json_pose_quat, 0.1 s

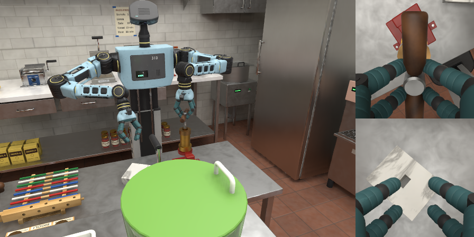R 467 -177 206, 50 8 -86, 15 -99 0, 29, tips 18 -23 131, 19 23 131, -19 23 131, -19 -23 131. L 447 94 277, 0 0 -100, -52 -86 0, 13, tips 19 14 130, 19 -15 131, -19 -15 130, -19 15 130. Base. Camera 1517 -309 733, -87 30 -38, 33 94 -1
{"right": {"position": [0.467, -0.177, 0.206], "rotation": [0.021, -0.963, -0.070, -0.260], "gripper": 0.029, "thumb": [0.018, -0.023, 0.131], "index": [0.019, 0.023, 0.131], "middle": [-0.019, 0.023, 0.131], "ring": [-0.019, -0.023, 0.131]}, "left": {"position": [0.447, 0.094, 0.277], "rotation": [0.001, 0.963, -0.268, 0.000], "gripper": 0.013, "thumb": [0.019, 0.014, 0.130], "index": [0.019, -0.015, 0.131], "middle": [-0.019, -0.015, 0.130], "ring": [-0.019, 0.015, 0.130]}, "base": [0.000, 0.000, 0.000]}

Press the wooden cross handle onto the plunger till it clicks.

{"right": {"middle": [-0.019, 0.022, 0.131]}, "left": {"position": [0.448, 0.094, 0.263], "rotation": [0.000, 0.963, -0.268, 0.002], "gripper": 0.000, "thumb": [0.019, -0.014, 0.112], "index": [0.019, 0.028, 0.097], "middle": [-0.019, 0.028, 0.096], "ring": [-0.019, -0.027, 0.097]}}
